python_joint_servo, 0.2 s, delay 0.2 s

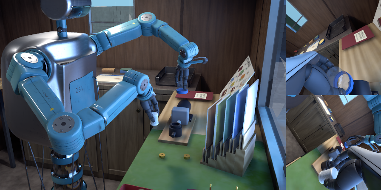R joints 64 34 -58 113 -101 65 146, 437 -23 171, 26 16 -95, -12 98 13, 24, tips 15 28 124, 21 67 125, 4 67 125. L joints 122 37 -135 85 100 -99 157, 482 379 180, 0 0 -100, 51 -86 0, 46, tips 15 -16 124, 22 -79 126, 4 -77 125. Torso joints 337. Base. Camera 692 -979 602, -28 90 -33, 96 29 -2
right.servo_j([1.110, 0.594, -1.007, 1.972, -1.765, 1.131, 2.546])
right.gripper.move(0.024)
right.move_thumb(0.015, 0.028, 0.124)
right.move_index(0.021, 0.067, 0.125)
right.move_middle(0.004, 0.067, 0.125)
left.servo_j([2.134, 0.643, -2.360, 1.487, 1.752, -1.733, 2.744])
left.gripper.move(0.046)
left.move_thumb(0.015, -0.016, 0.124)
left.move_index(0.022, -0.079, 0.126)
left.move_middle(0.004, -0.077, 0.125)
torso.move(0.337)
base.move(0.000, 0.000, 0.000)

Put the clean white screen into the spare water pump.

right.servo_j([1.211, 0.257, -1.078, 1.605, -1.759, 1.143, 2.399])
right.gripper.move(0.009)
right.move_thumb(0.017, 0.051, 0.116)
right.move_index(0.020, 0.050, 0.120)
right.move_middle(0.004, 0.058, 0.122)
left.gripper.move(0.032)
left.move_thumb(0.019, -0.045, 0.117)
left.move_index(0.021, -0.059, 0.122)
left.move_middle(0.004, -0.069, 0.124)
